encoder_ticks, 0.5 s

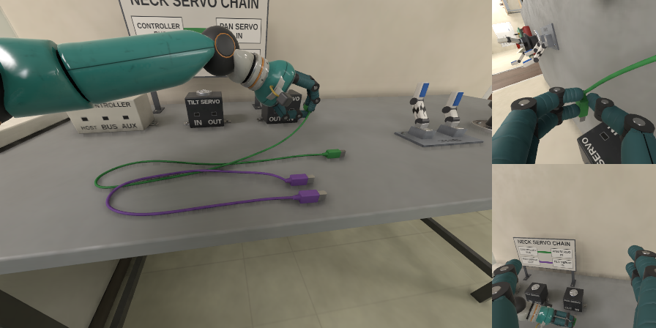R joints 67 38 6 127 50 -82 111, 518 -131 472, 83 56 -7, 56 -83 2, 126, tips 0 -75 146, 12 74 147, -12 74 147. L joints 62 34 -44 81 74 -35 -36, 634 -27 82, 48 -75 -44, 3 52 -85, 5, tips 0 23 147, 12 2 137, -12 0 139. Torso joints 468. Base. Head 14 33. Camera 194 21 188, 81 20 -55, 24 -97 0
2814,2483,2114,3490,2616,1111,3312,126,0,-75,146,12,74,147,-12,74,147,2756,2437,1550,2974,2889,1645,1634,5,0,23,147,12,2,137,-12,0,139,468,0,0,2048,2206,2426

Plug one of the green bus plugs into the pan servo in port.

2813,2483,2114,3490,2616,1111,3312,126,0,-75,146,12,74,147,-12,74,147,2711,2381,1598,2866,2982,1730,1563,0,0,3,139,12,16,127,-12,15,129,468,0,0,2048,2206,2426
